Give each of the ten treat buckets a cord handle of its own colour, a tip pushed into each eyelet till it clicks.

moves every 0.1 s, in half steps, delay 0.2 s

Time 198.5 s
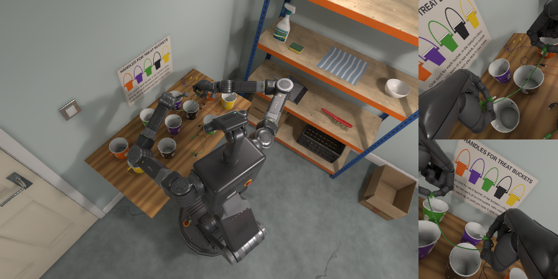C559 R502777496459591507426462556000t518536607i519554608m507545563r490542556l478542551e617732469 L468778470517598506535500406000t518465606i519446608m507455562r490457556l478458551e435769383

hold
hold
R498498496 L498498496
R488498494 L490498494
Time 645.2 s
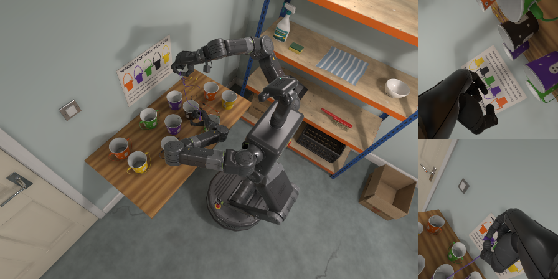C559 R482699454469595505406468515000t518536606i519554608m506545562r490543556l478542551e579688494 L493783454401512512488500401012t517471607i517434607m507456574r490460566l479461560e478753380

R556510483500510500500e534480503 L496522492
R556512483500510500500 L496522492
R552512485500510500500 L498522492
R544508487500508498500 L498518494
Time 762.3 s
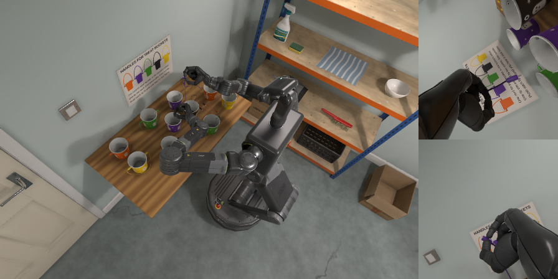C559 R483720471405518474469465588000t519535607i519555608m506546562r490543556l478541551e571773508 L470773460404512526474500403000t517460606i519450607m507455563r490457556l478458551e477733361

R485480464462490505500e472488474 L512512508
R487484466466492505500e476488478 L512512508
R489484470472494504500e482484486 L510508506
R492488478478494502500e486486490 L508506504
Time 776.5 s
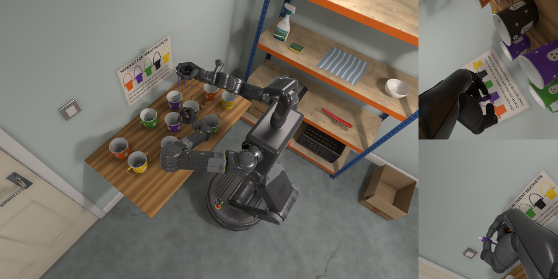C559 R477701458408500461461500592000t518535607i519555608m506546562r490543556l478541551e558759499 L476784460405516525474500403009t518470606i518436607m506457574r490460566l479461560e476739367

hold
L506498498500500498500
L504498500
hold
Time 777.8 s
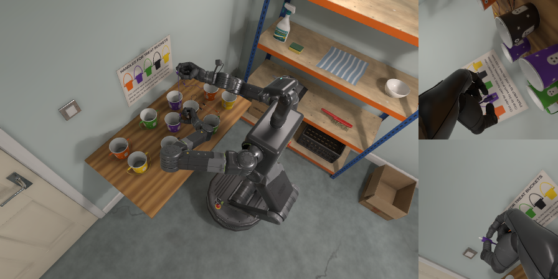C559 R477701458408500461461500592000t518535607i519555608m506546562r490543556l478541551e558759499 L478784460405519525474500403009t518470606i518436607m506457574r490460566l479461560e476739367

Lt500495500i501505500
hold
Li500505500
Li500505500
Lt500499500i500505500
Lt500499500i501505500
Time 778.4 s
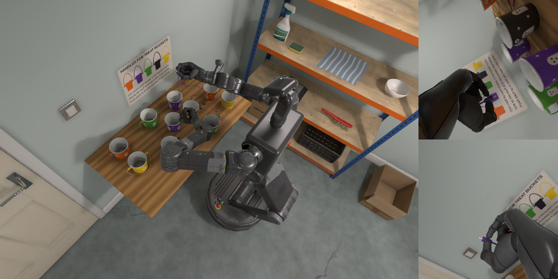C559 R477701458408500461461500592000t518535607i519555608m506546562r490543556l478541551e558759499 L478784460405519526474500403002t518466606i518441608m506457574r490460566l479461560e476739367

Lt500498500i501505500
Lt500497500i501505500
Rt502513493 Lt500497500
Lt500497500
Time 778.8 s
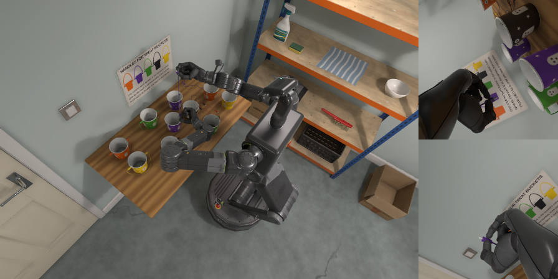C559 R477701458408500461461500592000t518535607i519555608m506546562r490543556l478541551e558759499 L478784460405519526474500403000t518464606i519446608m506457574r490460566l479461560e476739367

Lt500496500
Lt500496500
Lt500500499i500501499
Lt500498498i500504498m500500499r500500499l500500499
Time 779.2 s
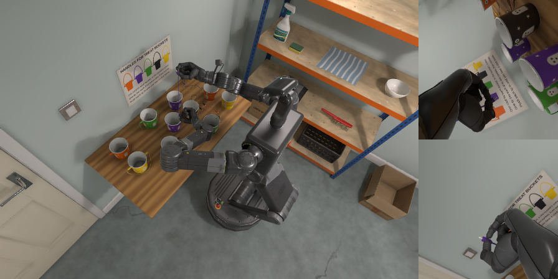C559 R477701458408500461461500592000t518535607i519555608m506546562r490543556l478541551e558759499 L478784460405519526474500403000t518461607i520449608m506457574r490460566l479461560e476739367

Lt501496497i501505497m500500497r500500497l500500497
hold
Lm500500497r500500497l501500497
Lm500500497r500500497l501499498
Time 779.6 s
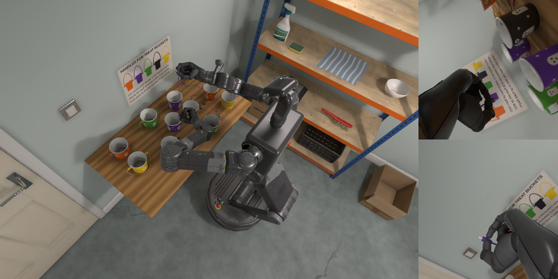C559 R477701458408500461461500592000t518535607i519555608m506546562r490543556l478541551e558759499 L478784460405519526474500403000t517461606i519449608m506457573r490460565l479461559e476739367

Lm500500497l501499498
Lm500500497r500500497l500500498
Lm500500497r500499497l500500498
Lm500500497l500500498
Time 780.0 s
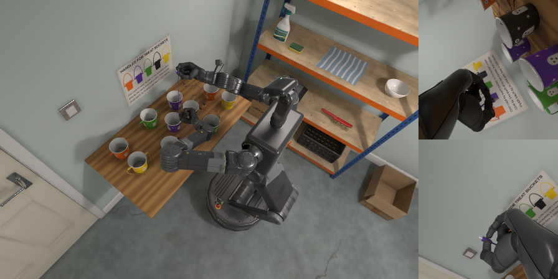C559 R477701458408500461461500592000t518535607i519555608m506546562r490543556l478541551e558759499 L478784460405519526474500403000t518460606i520449608m506456569r490460561l479460555e476739367

Lm500499498l500499498
Lm500499498r500499499
hold
Lr500499499
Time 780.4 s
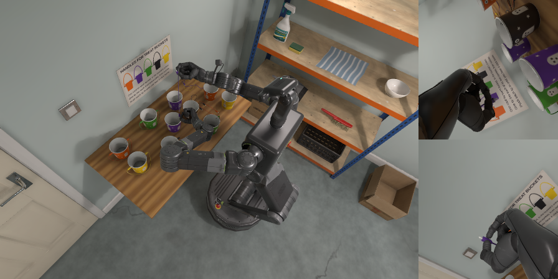C559 R477701458408500461461500592000t518535607i519555608m506546562r490543556l478541551e558759499 L478784460405519526474500403000t518460606i520449608m506456565r490459558l479459553e476739367

Lr500499499
hold
hold
hold
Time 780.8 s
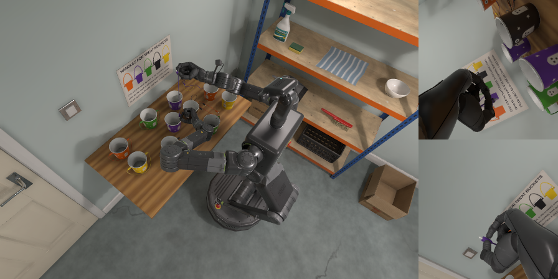C559 R477701458408500461461500592000t518535607i519555608m506546562r490543556l478541551e558759499 L478784460405519526474500403000t518460606i520449608m506455564r490458557l478459552e476739367

hold
hold
hold
hold
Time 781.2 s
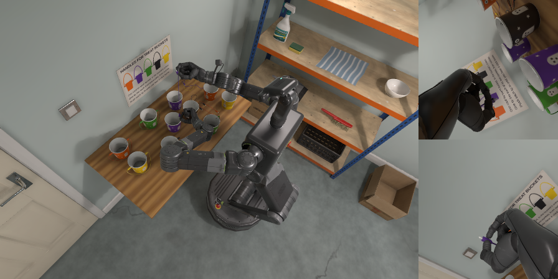C559 R477701458408500461461500592000t518535607i519555608m506546562r490543556l478541551e558759499 L478784460405519526474500403000t518460606i520449608m506455564r490458557l478459552e476739367

hold
L506498500
Rt501511494i502490494 L508498498t500499499i499501498m500500502r500500501l500500501
Rt501510494i502491494 L512496494498500498500t500505501i499493500m500501505r500501504l501502503
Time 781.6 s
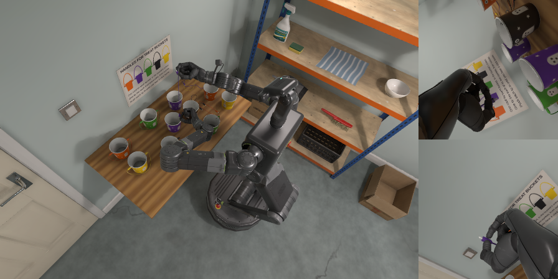C559 R477701458408500461461500592000t518535607i519555608m506546562r490543556l478541551e558759499 L478784460405519525474500403000t518460606i520449608m506455564r490458557l478459552e476739367

R504498502504498498500i502491495 L512494488498500496500t500510501i498487500m500500506r500502508l501502505
R504500502510496494500t500509495i501492495e510478522 L506490478500500492500t500509500i498487501m500500504l500501503e500486474
R504502502514496490500e517462536 L493488466500500486500t500507500m500500502l500500502e503480450
R504504502522494486500t500508496 L477484452500498478500m500500502r500500502l500500502e507474418
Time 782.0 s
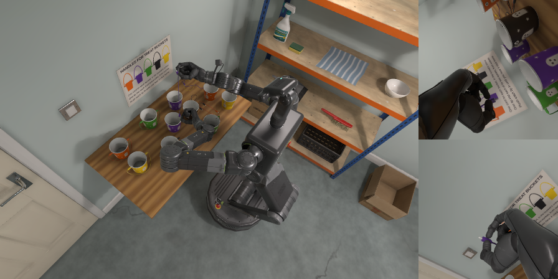C559 R477701458408501461461499592000t518535607i520555608m506546562r490543556l478541551e559759499 L479783459405520525474500403000t518464607i519443607m506456569r490459561l479461555e476739366

R504508500528490484500 L463480441498498472500m500500502e514470390
R504510500530490481500e510486516 L457478435499498468500m500500502l500500502e526472380
R506512500532490479500i501493496e516466524 L455478435499498466500m500500502l500500502
R510512496532490479500 L461480443499498468500m500500502
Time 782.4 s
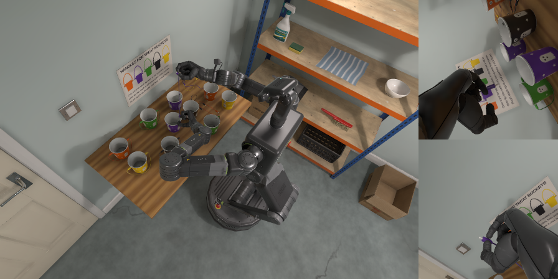C559 R477703459411514458456490589000t517535607i519555608m506546562r490543556l478541551e561752505 L475781450409533525475503403011t518471606i517435608m506456572r490460566l479461558e478734352

R516518496532490479500 L469486453497498468500
R520522492532488479500 L479492462497498466500
R524524488532488479500 L485496468497498466500
R528526484532490479500 L490500472499498466500e523502456
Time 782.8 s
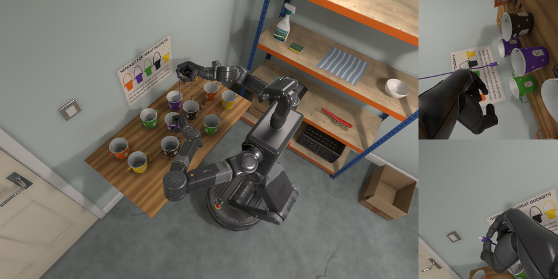C559 R479707458417536457448479583000t517535607i519555608m506546562r490543556l478541551e564746509 L467779438418552523477508403011t518471607i517435608m506456574r490460566l478461560e484731331

R530528481532490479500 L490500472499498468500e521506462
R530528483534490477500 L490500472497498468500e517510470
R530528483532490477500 L490500474497498466500e516506474
R530528483532490479500 L492502474497498466500
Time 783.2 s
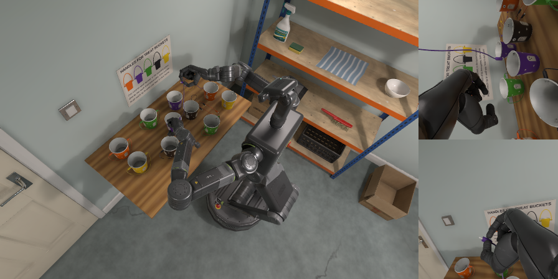C559 R484713455426556461439469573000t517535607i519555608m506546562r490543556l478541551e566741511 L465780432432570522481512403011t518471607i517435608m506456574r490460566l478461560e489731322

R530532481532488479500 L492504474499498466500
R530528481532488479500 L490502474499498466500e512510482
R530530481532490479500e500464494 L490502474499498466500e508516488
R528530482532490479500e504452496 L492504474497498466500e506512490
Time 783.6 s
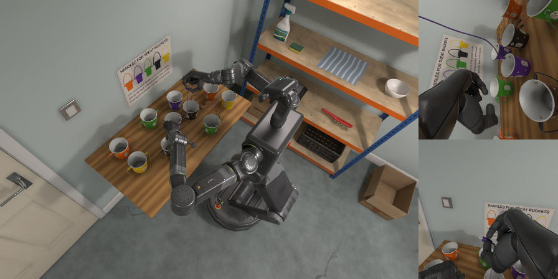C559 R489720452438573471429464561000t517535607i519555608m506546562r490543556l478541551e567736511 L463781427449584520485514402011t518471607i517435608m506456574r490460566l478461560e492731317

R528530482534490479500e508444494 L492502474497498468500
R530530481532488477500e504450490 L490502474497498466500
R530530481532490477500e502450486 L490502474499498466500
R528530482530490479500t502508496e504450486 L490502476499500468500
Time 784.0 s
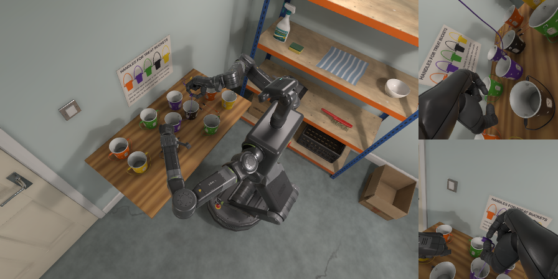C559 R495727448451586485420463547000t517535607i519555608m506546562r490543556l478541551e568727511 L461782421469593519490516402011t518471607i517435608m506456574r490460566l478461560e494733315

R528532482530490481500e502452482 L492504476499500470500
R530534481524492484500e502458482 L494504482498498474500
R532534481520494488500e502462482 L496502486498498480500
R530534485512496492500e500478488 L498500492500500488500
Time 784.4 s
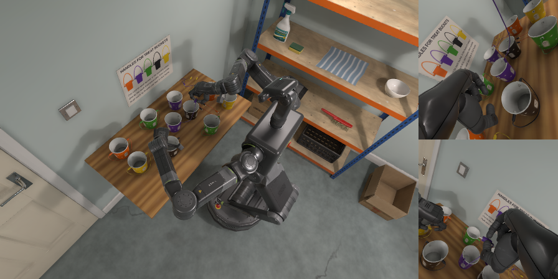C559 R500734445464593501412466534001t518535607i519555608m506546562r490543556l478541551e568718508 L460784416491598518494518402011t518471607i517435608m506456574r490460566l478461560e494735315

R526530488506498496500 L500498496500500494500
R520522492
R514516494
R508506498
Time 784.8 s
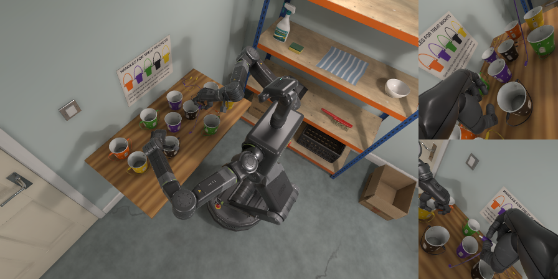C559 R506741442470595509409469528000t519535607i519555608m506546562r490543556l478541551e568713506 L459784414500598518496518402011t518471607i517435608m506456574r490460566l478461560e493735315

hold
hold
hold
hold
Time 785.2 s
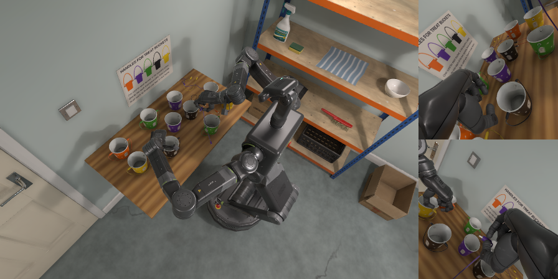C559 R507743441470595509409469528000t519535607i519555608m506546562r490543556l478541551e568714506 L459784414501598517497517402011t518471607i517435608m506456574r490460566l478461560e493735315

hold
hold
hold
hold
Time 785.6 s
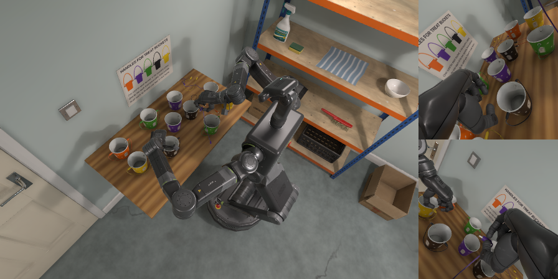C559 R507743441470595509409469528000t519535607i519555608m506546562r490543556l478541551e568714506 L459784414501598517497517402011t518471607i517435608m506456574r490460566l478461560e493735315

hold
Le500510500
R504506500
R504514500t499508496
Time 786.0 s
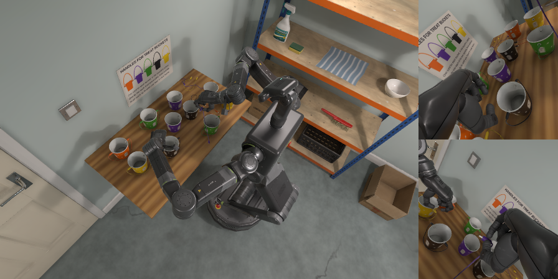C559 R507743441470595509409469528000t519535607i519555608m506546562r490543556l478541551e568714506 L459784414501598517497517402011t518471607i517435608m506456574r490460566l478461560e493735315

R502524500
R502536502
R502544502
R502546502
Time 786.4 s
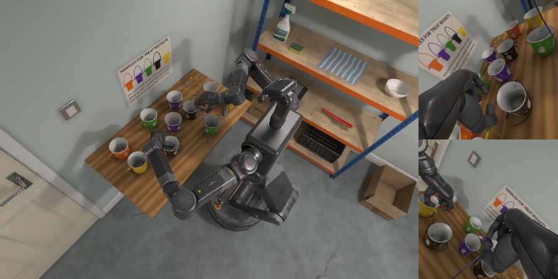C559 R507747441470595509409469528000t517535607i519555608m506546562r490543556l478541551e567717506 L459784414501598517496517402011t518471607i517435608m506456574r490460566l478461560e493736315

R504544500
R504538500
R502530500
R502524502
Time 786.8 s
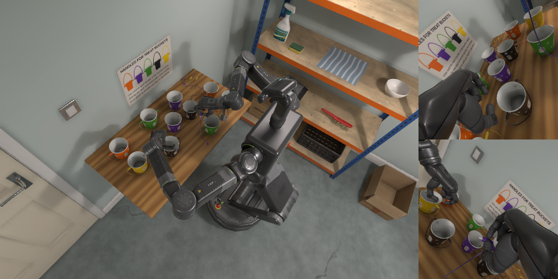C559 R507755441470595509409469528000t517535607i519555609m506546562r490543556l478541551e566721507 L459784414501598517497517402011t518471607i517435608m506456574r490460566l478461560e493736315

R500518502
R500512502
R500506502
hold
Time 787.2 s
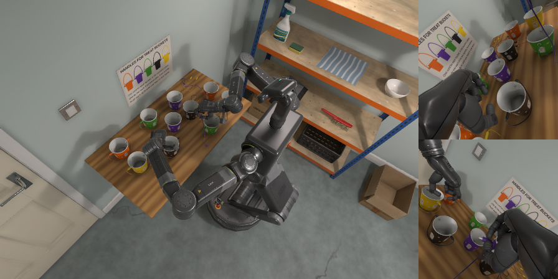C559 R507761441470595509409469528000t517535607i519555609m506546562r490543556l478541551e565724507 L459784414501598517497517402011t518471607i517435608m506456574r490460566l478461560e493736315

hold
hold
hold
hold
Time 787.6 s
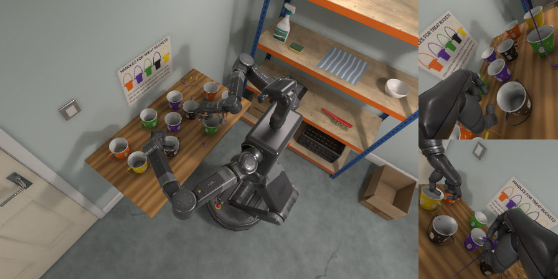C559 R507762441470595509409469528000t517535607i519555609m506546562r490543556l478541551e565725507 L459784414501598517497517402011t518471607i517435608m506456574r490460566l478461560e493736315

hold
hold
hold
hold
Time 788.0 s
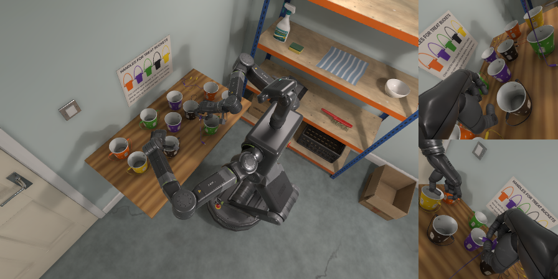C559 R507762441470595509409469528000t517535607i519555609m506546562r490543556l478541551e565725507 L459784414501598517497517402011t518471607i517435608m506456574r490460566l478461560e493736315

hold
hold
hold
hold
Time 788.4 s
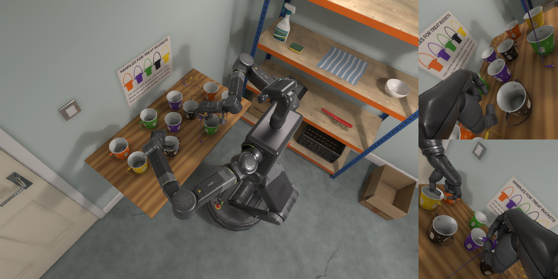C559 R507762441470595509409469528000t517535607i519555609m506546562r490543556l478541551e565725507 L459784414501598517497517402011t518471607i517435608m506456574r490460566l478461560e493736315

hold
hold
hold
hold
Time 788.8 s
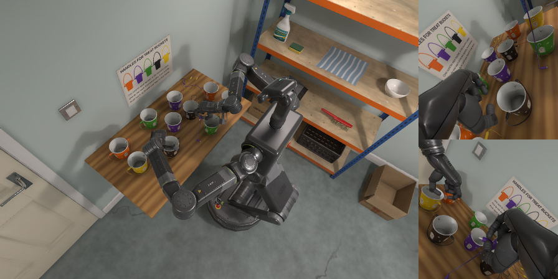C559 R507762441470595509409469528000t517535607i519555609m506546562r490543556l478541551e565725507 L459784414501598517497517402011t518471607i517435608m506456574r490460566l478461560e493736315

hold
Rt502508496
hold
hold
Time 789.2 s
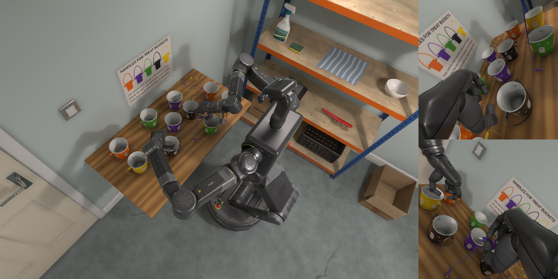C559 R507762441470595509409469528000t517535607i519555609m506546562r490543556l478541551e565725507 L459784414501598517497517402011t518471607i517435608m506456574r490460566l478461560e493736315

hold
hold
hold
hold
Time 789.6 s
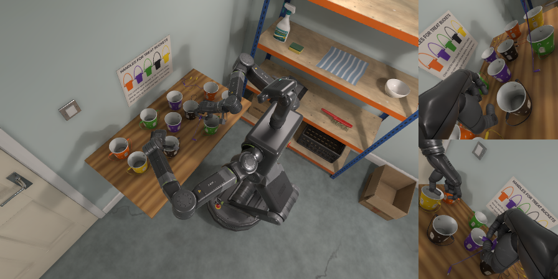C559 R507762441470595509409469528001t518535607i519555608m506546562r490543556l478541551e565725507 L459784414501598517497517402011t518471607i517435608m506456574r490460566l478461560e493736315

hold
hold
hold
hold
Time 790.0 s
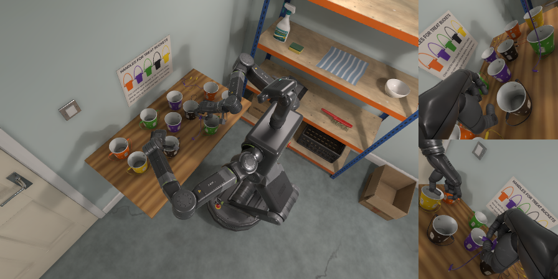C559 R507762441470595509409469528001t518535607i519555608m506546562r490543556l478541551e565725507 L459784414501598517497517402011t518471607i517435608m506456574r490460566l478461560e493736315

hold
hold
hold
hold
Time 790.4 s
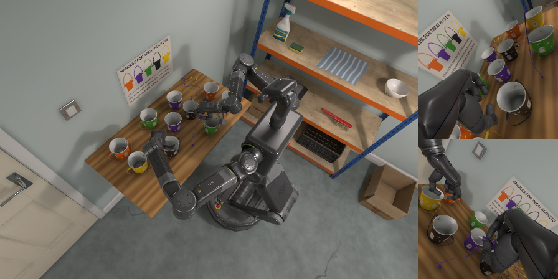C559 R507762441470595509409469528001t518535607i519555608m506546562r490543556l478541551e565725507 L459784414501598517497517402011t518471607i517435608m506456574r490460566l478461560e493736315

hold
hold
hold
hold
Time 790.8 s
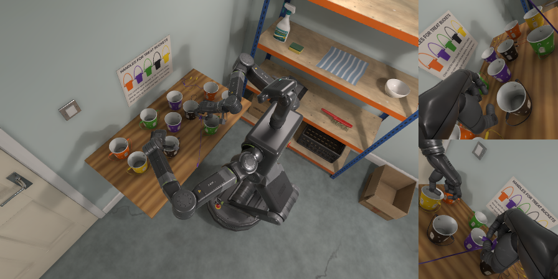C559 R507762441470595509409469528001t518535607i519555608m506546562r490543556l478541551e565725507 L459784414501598517497517402011t518471607i517435608m506456574r490460566l478461560e493736315

hold
hold
hold
hold
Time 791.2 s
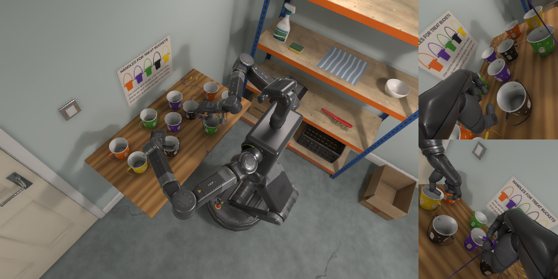C559 R507762441470595509409469528001t518535607i519555608m506546562r490543556l478541551e565725507 L459784414501598517497517402011t518471607i517435608m506456574r490460566l478461560e493736315

hold
hold
hold
hold
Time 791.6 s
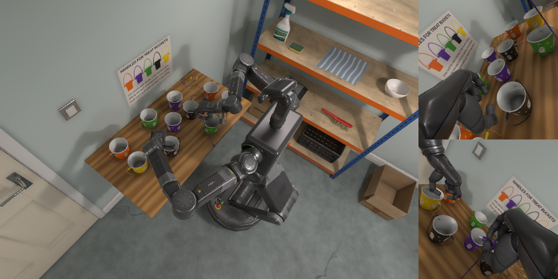C559 R507762441470595509409469528001t518535607i519555608m506546562r490543556l478541551e565725507 L459784414501598517497517402011t518471607i517435608m506456574r490460566l478461560e493736315

hold
hold
hold
hold
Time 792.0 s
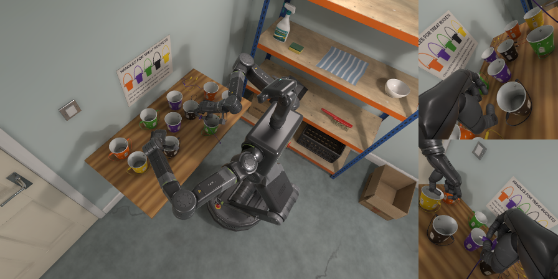C559 R507762441470595509409469528001t518535607i519555608m506546562r490543556l478541551e565725507 L459784414501598517497517402011t518471607i517435608m506456574r490460566l478461560e493736315

hold
hold
hold
hold
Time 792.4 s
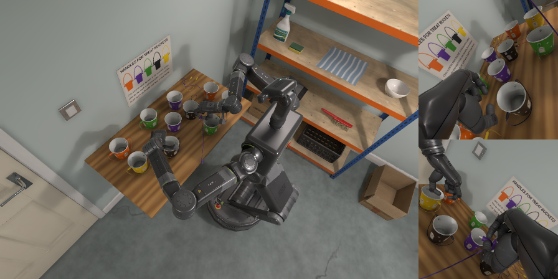C559 R507762441470595509409469528001t518535607i519555608m506546562r490543556l478541551e565725507 L459784414501598517497517402011t518471607i517435608m506456574r490460566l478461560e493736315

hold
hold
hold
hold
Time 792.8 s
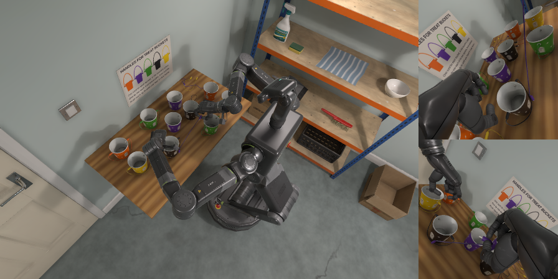C559 R507762441470595509409469528001t518535607i519555608m506546562r490543556l478541551e565725507 L459784414501598517497517402011t518471607i517435608m506456574r490460566l478461560e493736315

hold
hold
hold
hold
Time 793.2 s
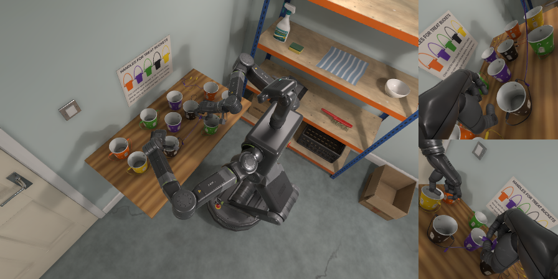C559 R507762441470595509409469528001t518535607i519555608m506546562r490543556l478541551e565725507 L459784414501598517497517402011t518471607i517435608m506456574r490460566l478461560e493736315

hold
Rt500508495
hold
hold
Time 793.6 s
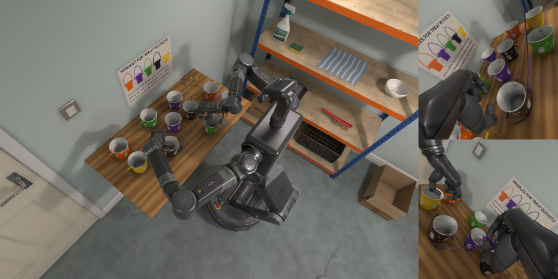C559 R507762441470595509409469528001t518535607i519555608m506546562r490543556l478541551e565725507 L459784414501598517497517402011t518471607i517435608m506456574r490460566l478461560e493736315

hold
hold
hold
hold
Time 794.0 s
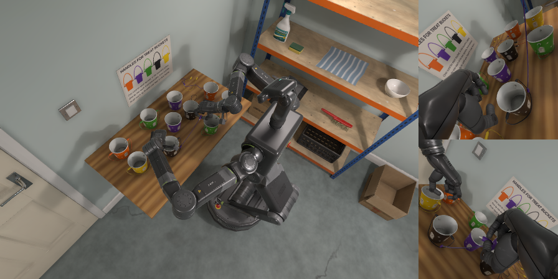C559 R507762441470595509409469528001t518535607i519555609m506546562r490543556l478541551e565725507 L459784414501598517497517402011t518471607i517435608m506456574r490460566l478461560e493736315

hold
hold
hold
hold
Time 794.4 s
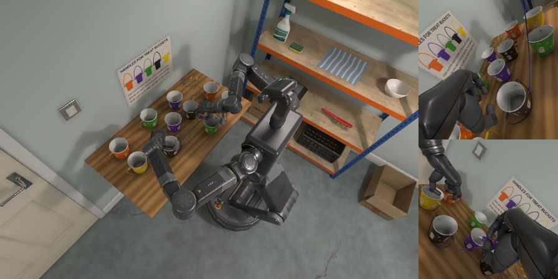C559 R507762441470595509409469528001t518535607i519555609m506546562r490543556l478541551e565725507 L459784414501598517497517402011t518471607i517435608m506456574r490460566l478461560e493736315

hold
hold
hold
hold
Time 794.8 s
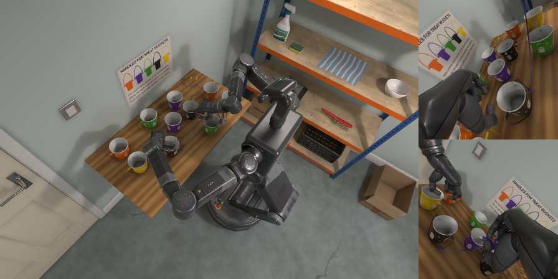C559 R507762441470595509409469528001t518535607i519555609m506546562r490543556l478541551e565725507 L459784414501598517497517402011t518471607i517435608m506456574r490460566l478461560e493736315

hold
hold
hold
hold
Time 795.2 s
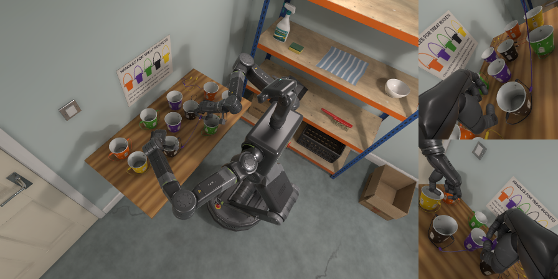C559 R507762441470595509409469528001t518535607i519555609m506546562r490543556l478541551e565725507 L459784414501598517497517402011t518471607i517435608m506456574r490460566l478461560e493736315

hold
hold
hold
hold
